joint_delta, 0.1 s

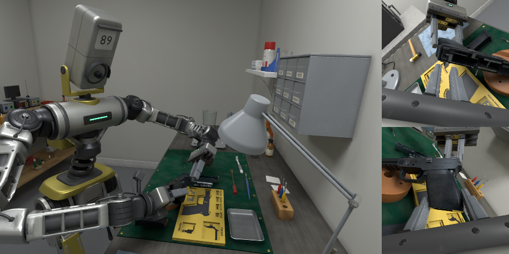R joints 51 40 -66 97 -55 32 -117, 467 14 988, 15 96 -23, 67 7 73, 57. L joints 48 54 -49 104 -69 54 -94, 467 111 1018, 19 -85 -49, -76 19 -62, 16. Torso joints 439. Base. Camera 842 -518 1401, -51 82 -27, 84 54 4

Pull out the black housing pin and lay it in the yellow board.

R498500502500502501499490 L502486492496486494508500 B500500500
